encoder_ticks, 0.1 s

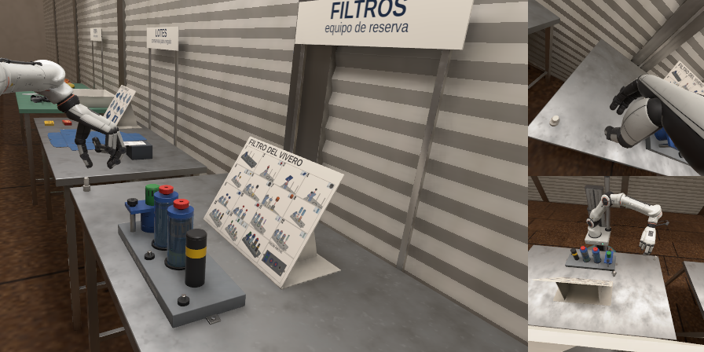R joints -63 32 62 -62 91 49, 484 565 139, -1 -1 -100, 99 -13 -1, 41, tips 21 35 176, 34 98 178, 9 98 178, -14 57 94, -30 55 85. Torso joints 378. Base. Camera 262 -720 507, 53 79 -29, 84 -53 9
1335,2411,2748,1338,3079,2602,41,21,35,176,34,98,178,9,98,178,-14,57,94,-30,55,85,378,0,0,2048

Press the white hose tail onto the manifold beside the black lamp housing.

1312,2459,2697,1373,3022,2571,42,21,34,176,34,98,178,9,98,178,-14,57,94,-30,55,85,378,0,0,2048
